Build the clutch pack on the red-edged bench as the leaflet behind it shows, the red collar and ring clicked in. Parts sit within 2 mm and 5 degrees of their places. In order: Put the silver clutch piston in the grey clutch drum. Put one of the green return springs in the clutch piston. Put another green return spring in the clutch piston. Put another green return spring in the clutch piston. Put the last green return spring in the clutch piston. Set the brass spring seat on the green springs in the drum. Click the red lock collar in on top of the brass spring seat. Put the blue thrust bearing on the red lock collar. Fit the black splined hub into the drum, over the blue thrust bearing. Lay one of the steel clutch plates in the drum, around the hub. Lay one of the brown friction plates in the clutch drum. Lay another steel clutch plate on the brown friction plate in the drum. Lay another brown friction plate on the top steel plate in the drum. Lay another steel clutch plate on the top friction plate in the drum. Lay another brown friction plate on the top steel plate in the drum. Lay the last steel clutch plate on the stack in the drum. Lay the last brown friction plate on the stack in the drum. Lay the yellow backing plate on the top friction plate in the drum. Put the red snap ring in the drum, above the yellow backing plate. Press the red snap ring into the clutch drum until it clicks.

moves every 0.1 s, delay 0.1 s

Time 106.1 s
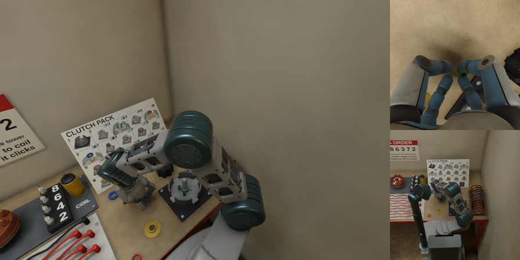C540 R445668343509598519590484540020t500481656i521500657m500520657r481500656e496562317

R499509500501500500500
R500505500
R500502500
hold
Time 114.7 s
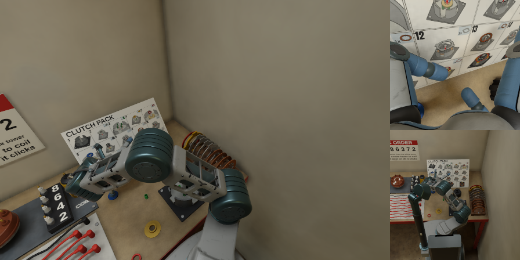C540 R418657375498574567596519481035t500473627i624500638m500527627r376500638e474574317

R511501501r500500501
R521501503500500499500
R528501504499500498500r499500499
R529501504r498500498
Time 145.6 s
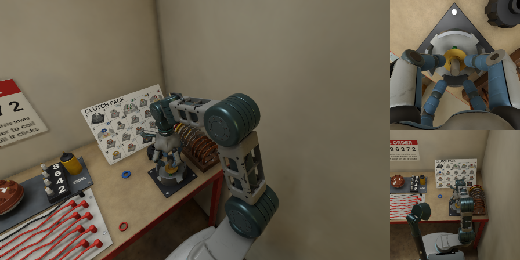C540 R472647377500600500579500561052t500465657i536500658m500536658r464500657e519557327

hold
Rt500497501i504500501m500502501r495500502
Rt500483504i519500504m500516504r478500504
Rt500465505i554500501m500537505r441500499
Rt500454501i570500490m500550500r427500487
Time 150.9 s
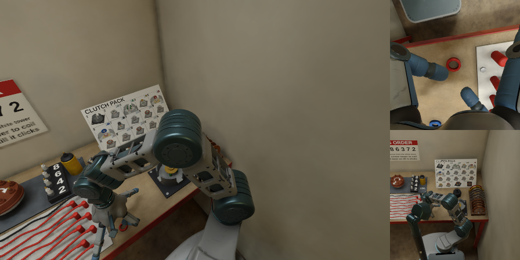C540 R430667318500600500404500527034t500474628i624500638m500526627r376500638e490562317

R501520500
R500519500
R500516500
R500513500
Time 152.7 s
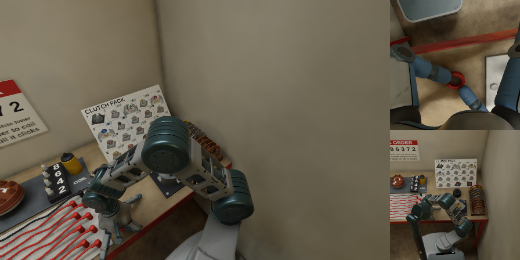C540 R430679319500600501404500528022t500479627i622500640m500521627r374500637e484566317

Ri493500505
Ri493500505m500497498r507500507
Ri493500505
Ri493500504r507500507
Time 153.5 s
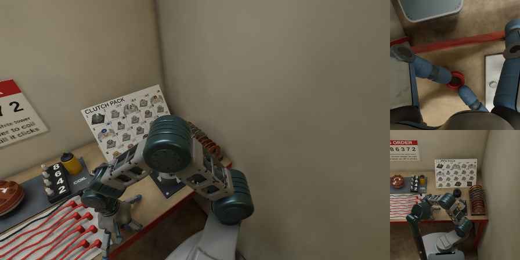C540 R431676318500600501404500528022t500480627i607500650m500521627r381500642e486564317

R514465519500497500500
R521467530500497500500i494500503r507500505
R526470538500497500500i496500502r507500505
R529474542500497499500i497500502r507500505
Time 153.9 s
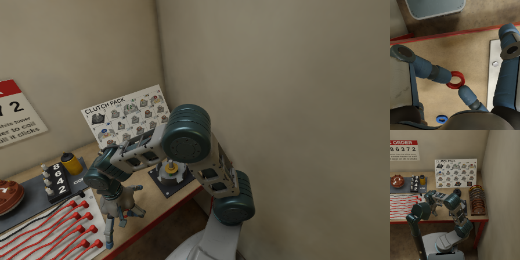C540 R436662326499600501403499525022t500480627i600500654m500521627r388500648e497558319

R529477543500497499500
R530479543501497499500r502500501
R530481544501497500500r498500498
R530482544501498500500
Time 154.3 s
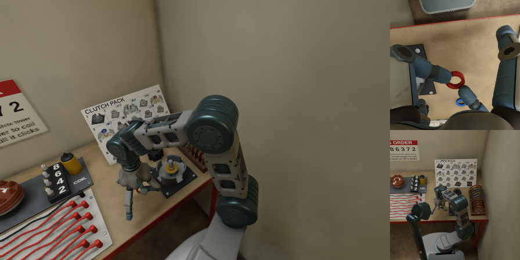C540 R449652344500600501402500520022t500480627i598500656m500521627r395500653e510555321

R530483544501498499500r501500500
R531484545501497499500r505500503
R530490544501497500500r507500504e511503507
R529499542501497500500e507506509
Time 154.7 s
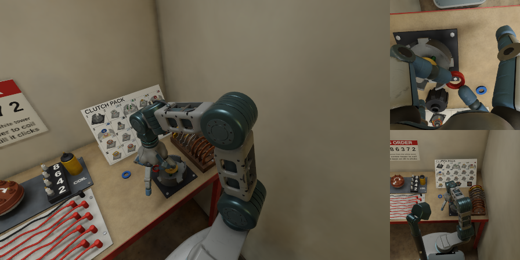C540 R462645363500600501401500516022t500480627i597500656m500521627r395500652e518554323

R523509533501498499500
R512517519501499499500
R504516508
R502508502r502500501
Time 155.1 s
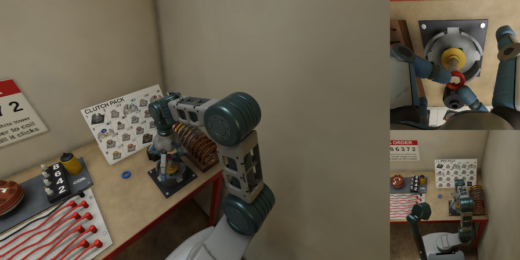C540 R472647376500600501401500513022t500480627i597500656m500521627r400500655e519556327

hold
hold
hold
hold
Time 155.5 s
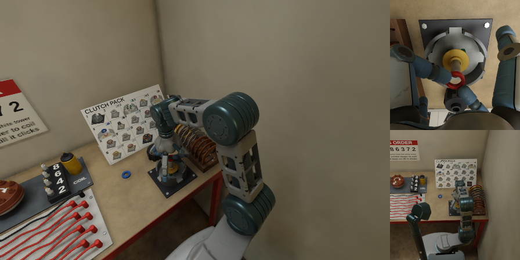C540 R472649377500600502401500513022t500480627i597500656m500521627r401500655e519556327

R500506500
R500513499
R500516499
R500516500
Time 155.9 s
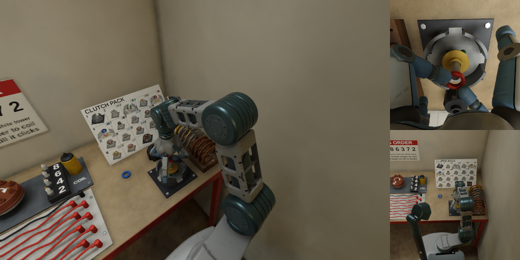C540 R472652377500600502401500513022t500480627i597500656m500521627r401500656e518557328

R500515500
R500515500
R500514500
R500512500
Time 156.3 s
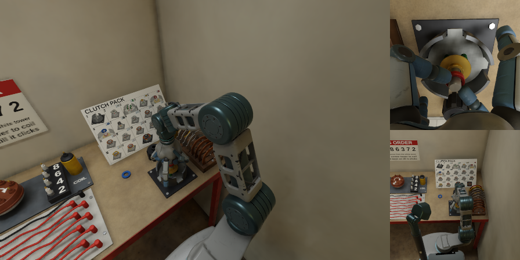C540 R472659377500600502401500513022t500480627i597500656m500521627r401500656e516558330

R500507500
hold
hold
R500502500t500503498i502500499m500495496r499500499
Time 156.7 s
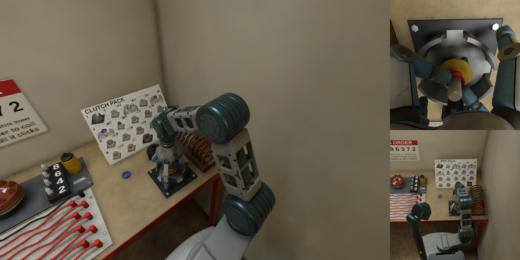C540 R472662377500600502401500513022t500480627i597500656m500521627r401500656e515559331

R500504500t500506496i505500497m500490492r496500498
R500506500t500509493i504500498m500485487r497500498
R500508500i501500499r500500499
R500511500i498500501r502500501
R500512500t500510493r503500501
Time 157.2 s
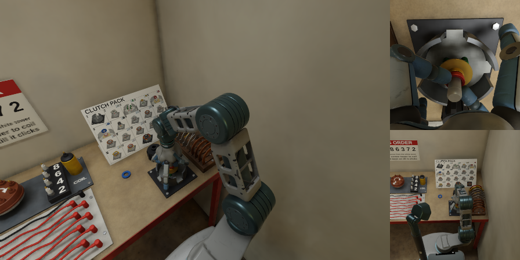C540 R472662377500600503401499513022t500479626i601500654m500520626r399500654e515559332

R500512499i498500501m500486489r502500501
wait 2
R500507500
R500503500
R500499500
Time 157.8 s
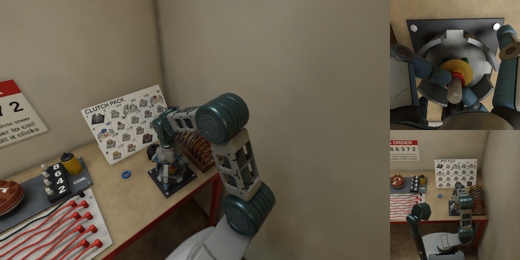C540 R472663377500600503401500513022t500480625i599500655m500521625r402500655e514559332

R500496500
hold
Rt500510491i499500501m500485486r501500501
hold
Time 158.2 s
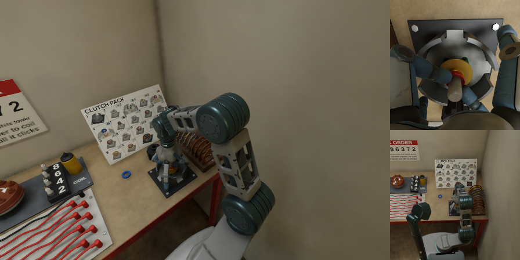C540 R472662377500600502401500513022t500480627i598500655m500521627r402500655e515559331

hold
R500500500
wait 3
Rt500506495m500490492
Rt500501499m500498499
Rt500498500m500502500
Rt500496500m500504500
Rt500493500i505500498m500507500r495500498
Ri515500491r485500491
Ri515500491r484500490
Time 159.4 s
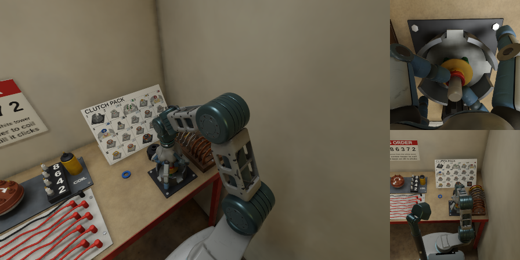C540 R472662377500600502401500513029t500476627i598500656m500524627r402500656e515559331

Ri514500491r486500491
R500495500i514500490r487500490
R500481500i511500491r490500492
R497467500t500498500i508500493m500502500r492500493
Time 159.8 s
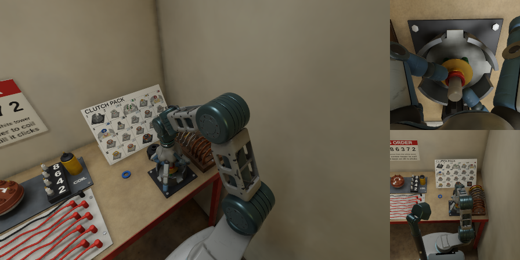C540 R472661377500600502401500513036t500473627i615500646m500528627r385500645e515558331

R493457499500501500500r495500496
R483459500499502500500i502500498
R466474501499503500500
R452491501499503500500i501500499
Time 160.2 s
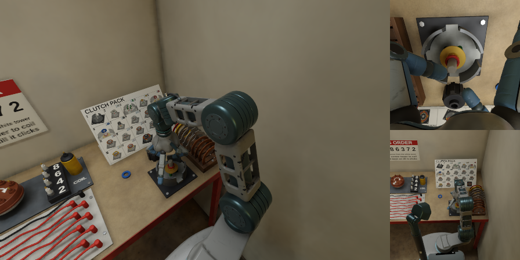C540 R469645377500600502401499514039t500471628i623500639m500529628r376500638e517556328

R445503501499503499500
R444509500500504500500
R445513500500504500500
R446515500500503501500
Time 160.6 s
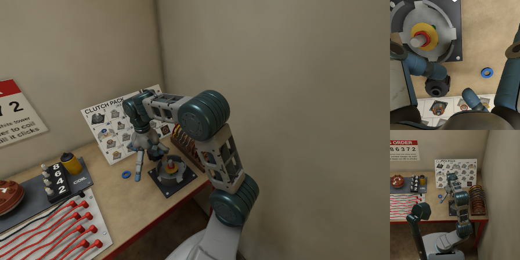C540 R448644377500600501402500519040t500471628i624500638m500530628r376500638e502559334

R447517501500503501500e458520514
R451521501500504501500
R458528500500504501500
R468532500500503501500
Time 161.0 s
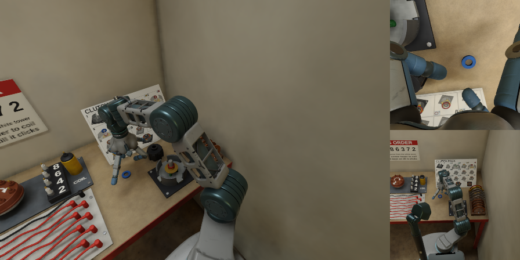C540 R425652378501600500403501525040t500471628i624500638m500530628r376500638e484567341

R482530500
R494522501
R500511500
hold
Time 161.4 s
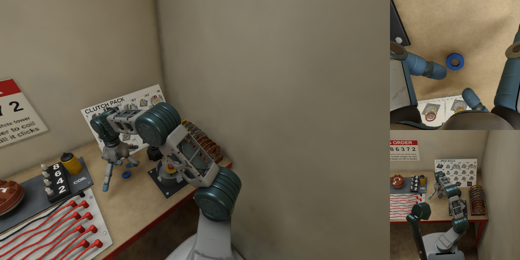C540 R416664378500600500404500528040t500471628i624500638m500530628r376500638e474573344

hold
hold
R500509500
R500518499
